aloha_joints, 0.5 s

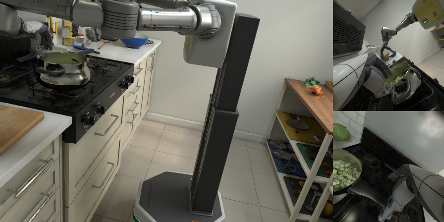R joints 85 44 -78 123 53 -90 106, 613 -22 1134, 1 5 -100, 99 -12 0, 104, tips 9 -10 133, 25 111 135, 7 112 135, -11 113 131. L joints 69 65 -61 60 155 -89 -88, 655 336 1131, -6 -50 -86, 10 86 -50, 26, tips 15 -30 134, 26 -72 135, 7 -72 135, -11 -44 71. Torso joints 813. Base. Camera 207 1340 1408, -2 -91 -40, -99 -4 15
[1.200, 1.142, -1.065, 1.046, 2.714, -1.553, -1.542, 0.25, 0.015, -0.030, 0.134, 0.026, -0.072, 0.135, 0.007, -0.072, 0.135, -0.011, -0.044, 0.071, 1.486, 0.767, -1.368, 2.146, 0.921, -1.566, 1.852, 1.00, 0.009, -0.010, 0.133, 0.025, 0.111, 0.135, 0.007, 0.112, 0.135, -0.011, 0.113, 0.131, 0.813, 0.000, 0.000, 0.000]

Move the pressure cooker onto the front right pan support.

[1.201, 1.142, -1.066, 1.045, 2.713, -1.554, -1.542, 0.25, 0.015, -0.029, 0.134, 0.026, -0.072, 0.135, 0.007, -0.072, 0.135, -0.011, -0.043, 0.070, 1.485, 0.767, -1.368, 2.145, 0.921, -1.565, 1.852, 1.00, 0.009, -0.010, 0.133, 0.025, 0.112, 0.135, 0.007, 0.113, 0.135, -0.011, 0.113, 0.131, 0.813, 0.000, 0.021, 0.007]
